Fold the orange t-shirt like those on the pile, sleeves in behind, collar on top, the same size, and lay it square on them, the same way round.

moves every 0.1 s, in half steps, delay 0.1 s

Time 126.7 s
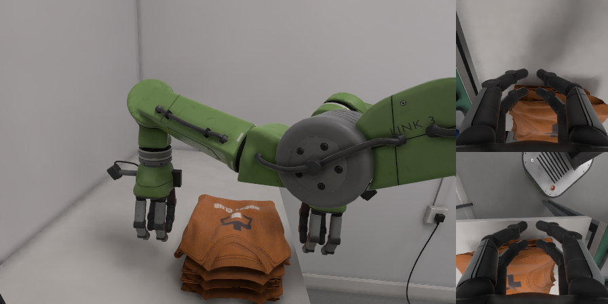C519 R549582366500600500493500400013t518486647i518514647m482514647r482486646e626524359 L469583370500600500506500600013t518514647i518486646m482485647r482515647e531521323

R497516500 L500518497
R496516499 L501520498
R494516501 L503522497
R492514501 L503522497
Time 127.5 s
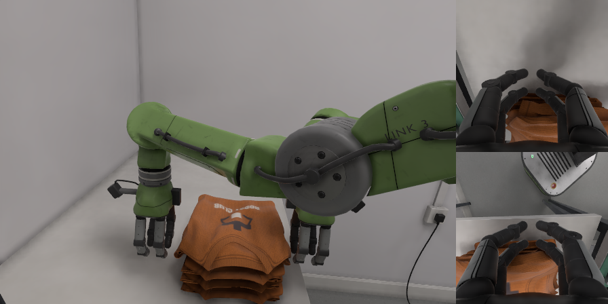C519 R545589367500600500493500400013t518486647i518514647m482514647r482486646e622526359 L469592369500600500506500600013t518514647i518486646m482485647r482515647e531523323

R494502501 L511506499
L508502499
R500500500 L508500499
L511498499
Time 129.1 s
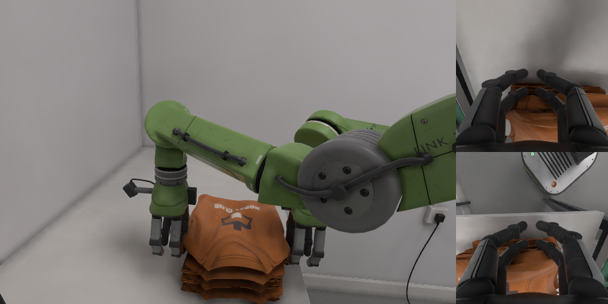C519 R543590367500600500493500400013t518486647i518514647m482514647r482486646e620525359 L477589368500600500506500600013t518514647i518486646m482485647r482515647e537525320

L510490500
L508490499
R501498498 L510492498
L511494499
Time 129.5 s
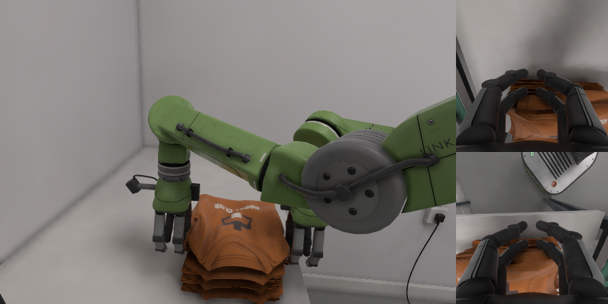C519 R543590367500600500493500400013t518486647i518514647m482514647r482486646e620525359 L478587368500600500506500600013t518514647i518486646m482485647r482515647e538525319

L511496499
L511498499
L508498499
L506498499
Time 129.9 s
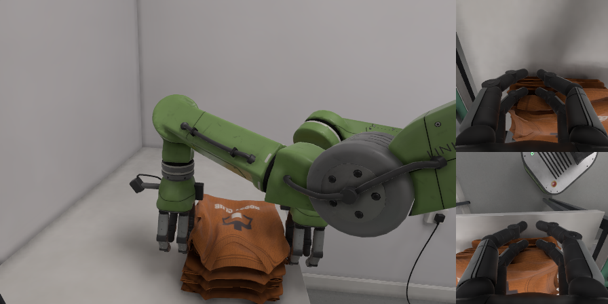C519 R543590367500600500493500400013t518486647i518514647m482514647r482486646e620525359 L480587368500600500506500600013t518514647i518486646m482485646r482514646e540526319

hold
hold
R503498500 L500498500
R506498499 L496498499
R508498499 L493498499
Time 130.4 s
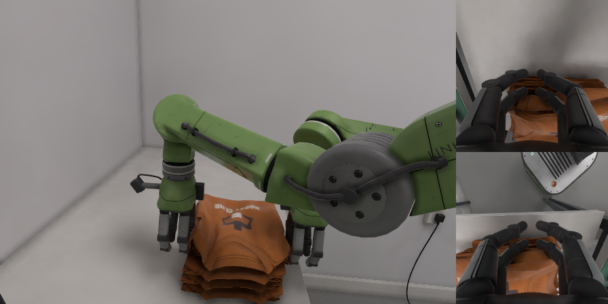C519 R543590367500600500493500400013t518486647i518514647m482514647r482486646e620525359 L480587368500600500506500600013t518514647i518486646m482485646r482514646e539526319

R508498499 L492498501
R508498499 L492498501
R510498500 L490498500
R511496499 L489496501
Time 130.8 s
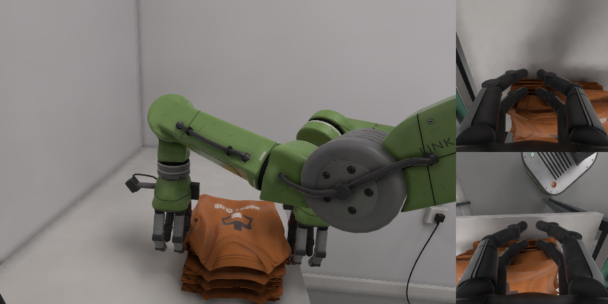C519 R545589367500600500493500400013t518486647i518514647m482514647r482486646e622526359 L477587368500600500506500600013t518514647i518486646m482485646r482514646e537525320

R511496499t500498500i500502500m500502500r500498500 L489494501t500502500i500498500m500498500r500502500
R511494499 L487494500
R512488502t500497500i500503500m500503500r500497500 L486492501t500502500i500497500m500497500r500503500
R513476503t500496500i500505500m500505500r500495500 L483480505t500504500i500495500m500496500r500505500
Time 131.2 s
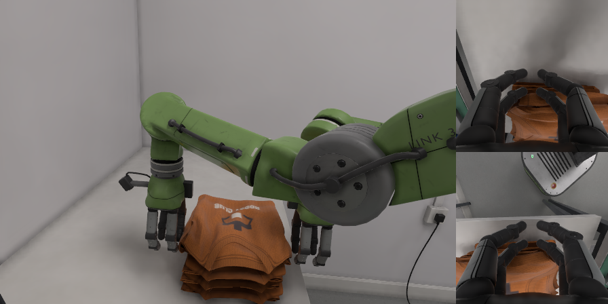C519 R547588367500600500493500400017t518483647i518516647m482516647r482484646e624526359 L474586369500600500506500600016t518516647i518484646m482484647r482516647e535524321

R513464506t500498500i500503500m500503500r500497500 L484470507t500503500i500497500m500498500r500503500
R512454507t500494500i500507500m500507500r500493500 L486460511t500507500i500493500m500493500r500507500
R510450513t500497500i500503500m500503500r500498500 L491456514t500502500i500498500m500497500r500502500
R505446519t500493500i500507500m500507500r500493500 L499450520t500507500i500493500m500493500r500507500
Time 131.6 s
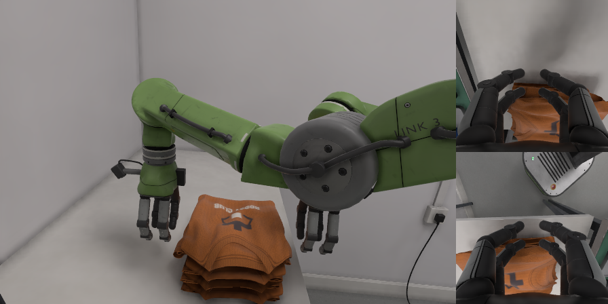C519 R549579369500600500493500400028t518478647i518522647m482522647r482478647e626523359 L470578371500600500506500600028t518522647i518478647m482478647r482522647e531520324

R498444524t500498500i500502500m500502500r500498500 L507446526t500502500i500497500m500497500r500502500
R494442533t500493500i500507500m500507500r500493500 L515442535t500507500i500492500m500493500r500507500
R490440544t500498500i500502500m500502500r500497500 L520438545t500502500i500498500m500498500r500502500
R487440548t500493500i500507500m500507500r500493500 L522438552t500507500i500493500m500493500r500507500
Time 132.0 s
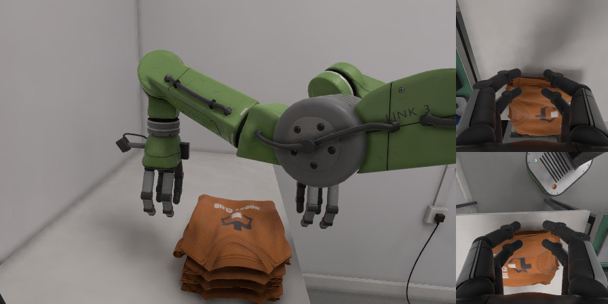C519 R547566376500600500493500400039t518472647i518527647m482527647r482473647e622518361 L473566379500600500506500600039t518528647i518472647m482473647r482527647e530515328

R484444551t500498500i500502500m500502500r500498500 L524442553t500502500i500498500m500498500r500503500
R484452551t500493500i500507500m500507500r500493500 L525450551t500507500i500493500m500493500r500507500
R487458548t500498500i500502500m500503500r500498500 L525458546t500502500i500498500m500498500r500502500
R488464544t500493500i500507500m500507500r500493500 L524464543t500507500i500493500m500493500r500507500
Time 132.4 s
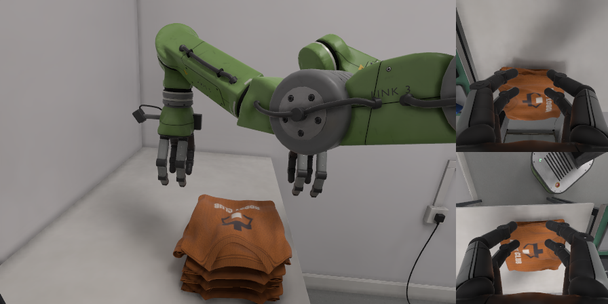C519 R543556387500600500493500400050t518467647i518532647m482532647r482468647e616511366 L477556390500600500506500600050t518533647i518467647m482468647r482532647e530509335

R489468542t500498500i500503500m500503500r500497500 L523468542t500502500i500498500m500497500r500503500
R489474542t500493500i500508500m500507500r500493500 L523472539t500507500i500493500m500492500r500508500
R487476541t500498500i500503500m500503500r500497500 L523476539t500502500i500497500m500497500r500502500
R488480537t500493500i500507500m500507500r500493500 L522478536t500507500i500492500m500493500r500507500
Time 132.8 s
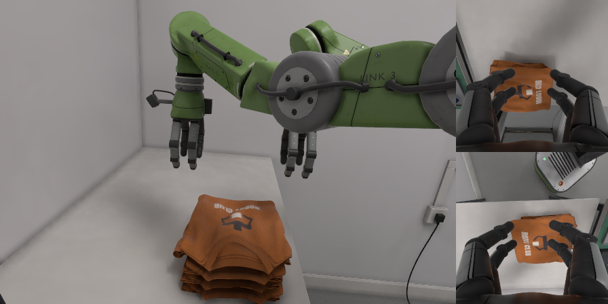C519 R540550396500600500493500400061t518461647i518538647m482538647r482462647e610506370 L482550399500600500506500600061t518539647i518462647m482462647r482538647e530504341

R489482535t500498500i500502500m500503500r500497500 L522482533t500502500i500497500m500498500r500502500
R492486532t500493500i500507500m500507500r500493500 L520486529t500507500i500493500m500493500r500508500
R492488529t500498500i500503500m500503500r500497500 L518488525t500502500i500497500m500497500r500503500
R494492523t500493500i500508500m500507500r500493500 L516490521t500507500i500493500m500492500r500508500
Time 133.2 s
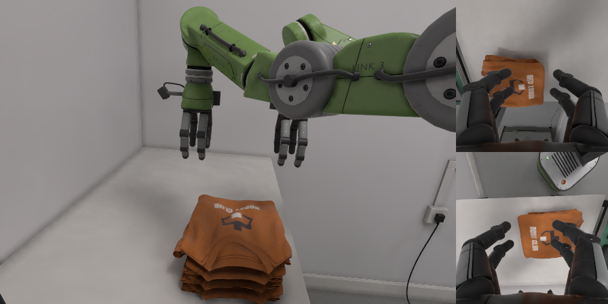C519 R538547403500600500493500400070t518456647i518543647m482543647r482457647e607504373 L485547405500600500506500600071t518544647i518457647m482457647r482543647e530502344

R495492519t500490500i500511500m500511500r500489500 L513492519t500510500i500489500m500489500r500511500
R498496512t500485500i500516500m500516500r500484500 L508494509t500515500i500484500m500484500r500516500
Rt500483500i500517500m500518500r500482500 Lt500517500i500482500m500482500r500517500
Rt500482500i500518500m500518500r500482500 Lt500516500i500482500m500482500r500518500
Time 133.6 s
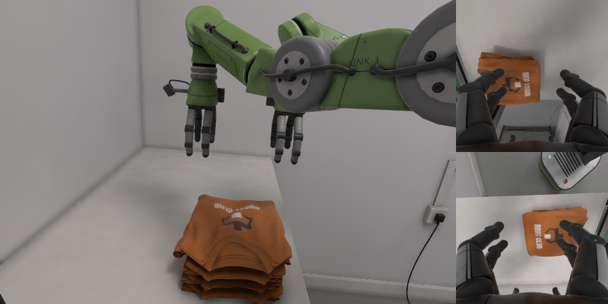C519 R537546407500600500493500400103t518440647i518559647m482559647r482441647e605503375 L487546409500600500506500600103t518560647i518441647m482441647r482559647e531500347

Rt500486499i500515499m500515499r500485499 Lt500514499i500485499m500485499r500515499
hold
Rt500497500r500497500 Lt500504500i500497500m500497500
hold
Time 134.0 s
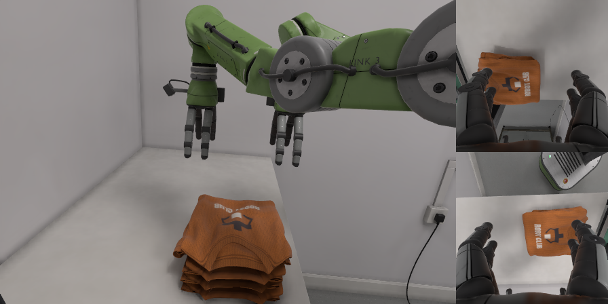C519 R537546407500600500493500400126t518427646i518574646m482574646r482426646e605503375 L487546408500600500506500600126t518573646i518426646m482426646r482574646e531500347

Rt500501500i500498500m500498500r500502500 Lt500499500i500502500m500502500r500498500
R502500494t500502500r500502500 L502502494t500498500
R501504486500500503500t500501500i500499500r500501500 L503506487t500499500i500501500m500501500
R500510477t500502500i500499500m500498500r500501500 L504508480t500497500i500502500m500502500r500498500
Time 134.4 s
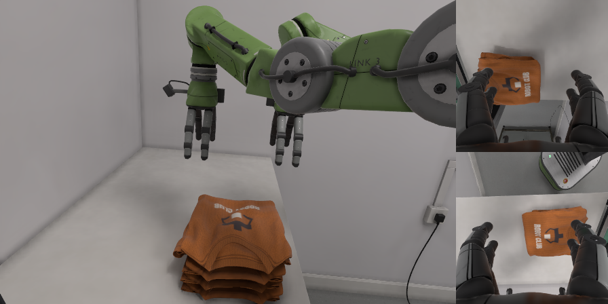C519 R536547406499600500493500400126t518428647i518572647m482572646r482428647e605503374 L487547408500600500506500600126t518572647i518428647m482428647r482572646e531501346

R500514474500500503500t500508503i500488504m500488504r500512504 L504510473t500492502i500512503m500512503r500488503
R499514473502500504500t500502500i500497500m500497500r500503500 L504514470t500498500i500503500m500503500r500497500
R500516469501500506500t500504499i500496499m500496499r500504499 L504516470t500497499i500503499m500503499r500496499
R498518468t500506498i500499498m500500498r500505498 L504516470t500499499i500501499m500501499r500499499
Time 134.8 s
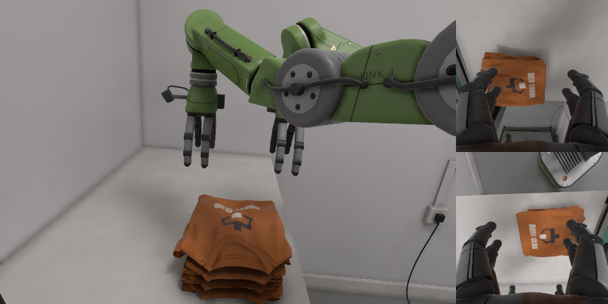C519 R536550400496600501493500400118t518432647i518566648m482566647r482434648e607507372 L488550402500600500506500600118t518568647i518434647m482434647r482566647e533505341

R498520465499500504500t500503499i500497499m500497499r500502499 L504518467t500497499i500503499m500503499r500496499
R496520463501500506500t500506500i500493500m500495500r500504500 L505522463t500492500i500508500m500508500r500495500
R497522462501500506500t500503500i500495500m500494500r500505500 L503522461t500490500i500504500m500504500r500495500
R497524462501500506500t500508500i500491500m500491500r500511500 L503522461t500490500i500508500m500508500r500491500
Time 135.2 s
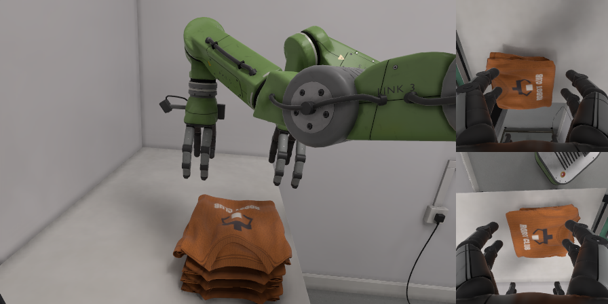C519 R534555392493600501493500400105t518439647i518560647m482561647r482439647e610512368 L488555394500600500506500600104t518560647i518440647m482440647r482561647e535510335

R496524461499500507500t500509500i500490500m500489500r500511500 L505522463t500492500i500510500m500510500r500489500
R495526462499500507500t500508500i500488500m500488500r500511500 L506524461t500494500i500511500m500511500r500488500
R495526462499500507500t500507500i500489500m500489500r500505500 L506526461t500495500i500511500m500511500r500490500
R496526463501500508500t500506500i500488500m500488500r500507500 L506526464t500495500i500511500m500511500r500488500
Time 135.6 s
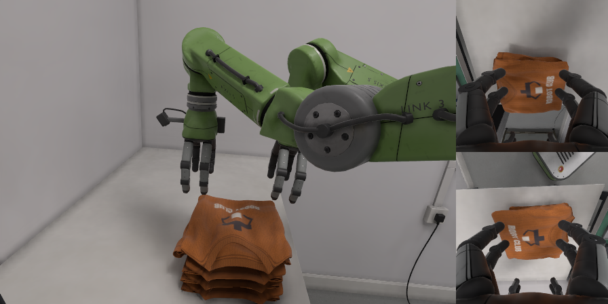C519 R533561384489599501493500400083t518449646i518548647m482548647r482451647e613517365 L489560386500600500506500600083t518551647i518451647m482451647r482548647e538515329

R498526465501500508500t500506500i500490500m500495500r500511500 L505528465t500494500i500511500m500511500r500495500
R495526468501500508500t500507500i500488500m500492500r500511500 L505528468t500493500i500512500m500512500r500492500
R496526471499500507500t500508500i500495500m500489500r500512500 L507528469t500492500i500511500m500511500
R496528471499498507500t500508500i500492500m500488500r500512500 L506528471t500492500i500512500m500512500r500489500
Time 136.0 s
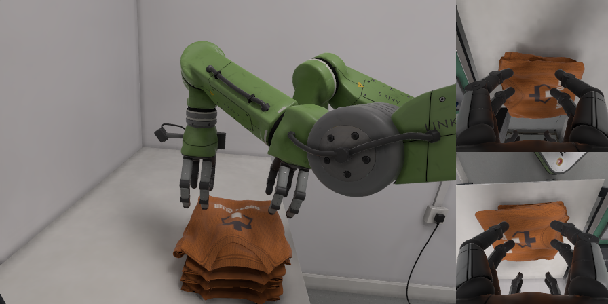C519 R531567377483599501493500400062t518458647i518536647m482538647r482463647e616521362 L489566379500600500506500600062t518543647i518465647m482465647r482539647e541519323

R496528473501500508500t500511500m500488500r500511500 L504528473t500489500i500506500m500506500r500488500
R496526476499500507500t500512500i500489500m500494500r500505500 L505528475t500488500i500506500m500506500r500488500
R494524479501500506500t500512500i500494500m500495500r500506500 L506528477t500488500i500506500m500506500r500495500
R492524481501500506500t500511500i500494500m500495500r500506500 L505526478t500489500r500495500
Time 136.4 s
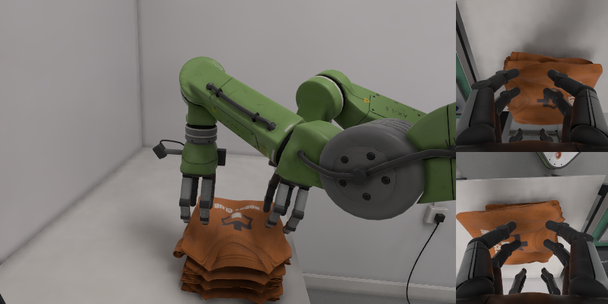C519 R529573371479598502493500400040t518471647i518527647m482527647r482472647e618525360 L490573373500600500506500600039t518529647i518473647m482473647r482527647e543522319

R492524481t500505500i500495500m500495500 L505526481t500495500i500506500m500506500r500495500
R494522485499500504500t500505500i500495500m500495500r500506500 L505524484t500495500i500506500m500506500r500495500
R498520490t500505500i500494500m500495500r500506500 L506522489t500495500i500506500m500506500r500495500
R501518493500500503500i500495500m500495500 L505520494t500497499i500502499m500502499
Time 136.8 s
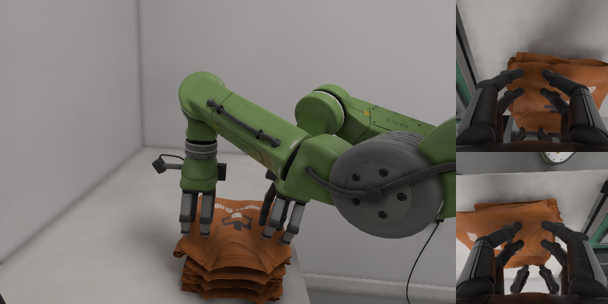C519 R528578368477597501493500400026t518479647i518521647m482521647r482480647e619526360 L491579370500600500506500600025t518521647i518480647m482480647r482522647e545525317

R501516496t500508497i500487496m500488496r500512496 L503516497t500492497i500513495m500513495r500487496
R501514498500500503500t500501500i500498500m500498500r500501500 L501514498t500499500i500501500m500501500r500497500
R503514500 L503514500t500496499i500507498m500507498r500493498
R503512500 L503512500t500491497i500513495m500513495r500488495
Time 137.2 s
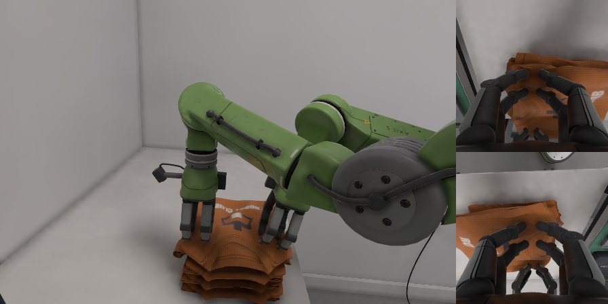C519 R527582368475597502493500400016t518483646i518516646m482516646r482484646e620528359 L490582370500600500506500600014t518516645i518486645m482486645r482515645e546526316

R503510500 L503510500t500502501i500496501m500496501r500503501
R503508500r500499500 L503508500i500492503m500492503
R503508500 L503506500t500507503
R503506500 L503506500
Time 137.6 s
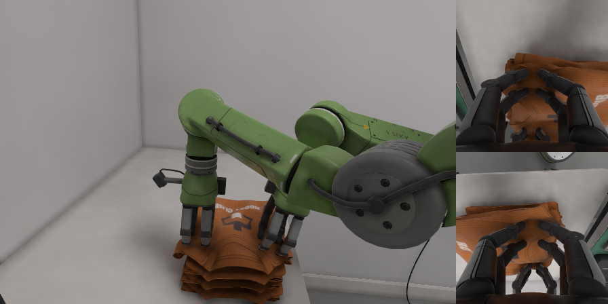C519 R527584368475597502493500400019t518483646i518517647m482518647r482482647e620528359 L491585370500600500506500600017t518517646i518484646m482484646r482516646e546527316

R503506500 L501504498i500497501
L501504498
Ri500501500 Li500497501r500502501
Li500496501
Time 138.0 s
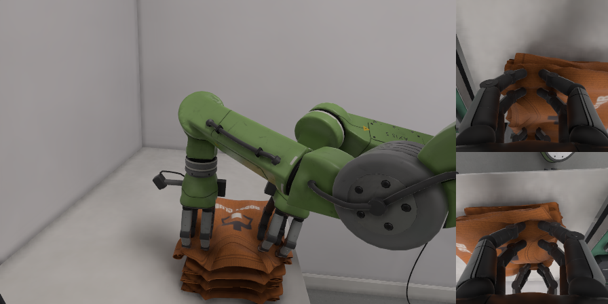C519 R527584368475597502493500400019t518483647i518518646m482518647r482482647e620528359 L491585370500600500506500600018t518517646i518483646m482483646r482517647e546527316

Rt500499501
Ri500501500 Lr500502501
Li500495501
Rt501498500 Lr500503500
R501502498 L504500498
R501502496 L505500497i500495502
Rt500498501 L507502498t500502500r500503501
R504502495 L508502496r500502501
R502502494 L509502495i500496502
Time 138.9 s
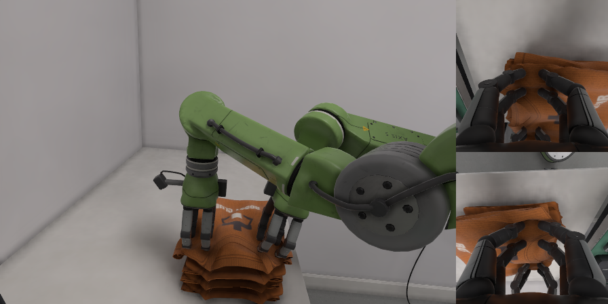C519 R527584367475597502493500400020t519482647i518517646m482518647r482482647e620528359 L491585370500600500506500600020t518518646i518482646m482483647r482519646e547527315

R501502493i500502501 L511502493t500501501r500501501
R501502493 L511502493
R501504493t500501500 L511502493i500497501r500499500
R501504493 L512502494
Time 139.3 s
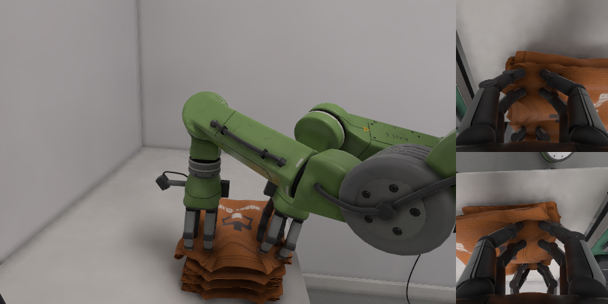C519 R527584366475597502493500400022t519480647i518518647m482518647r482482647e619528359 L492585369500600500506500600021t518518647i518481647m482483647r482520647e548528314

R502502491t500502500 L512502494
R502502491t499503499 L511504493r500499500
R502504491 L511504493i500498501r500499500
R502504491t500503499 L511502493r500498500
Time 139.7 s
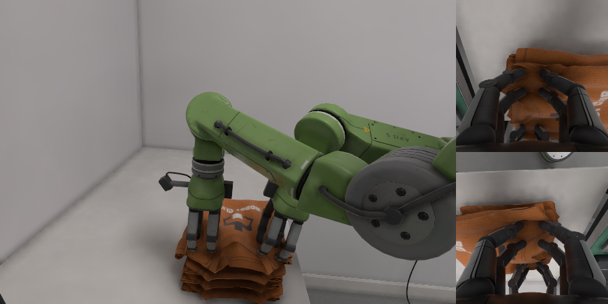C519 R527584365475597502493500400022t518481647i518518647m482518647r482482647e619528359 L494585368499600500506500600021t518518647i518482647m482483647r482519647e549528313

Rt500503499 L511502493
R502502494i500501500 L511504493
R502502494 L509504495i500498500r500499499
R502502494 L508502496
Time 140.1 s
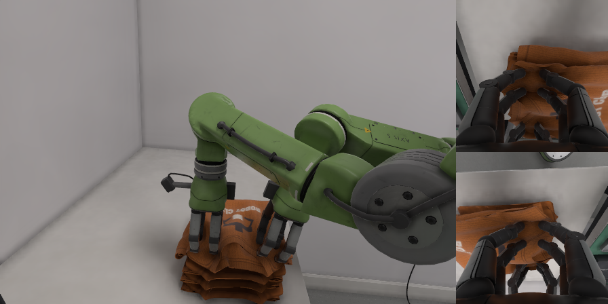C519 R526584364475597502493500400021t518482646i518518647m482518647r482482647e619528359 L495585367499600500506500600021t519518647i518482647m482483647r482518647e550528312

hold
Rt501503500
Lt500500499
Ri500500501 Lr500501500
hold
Ri500499500
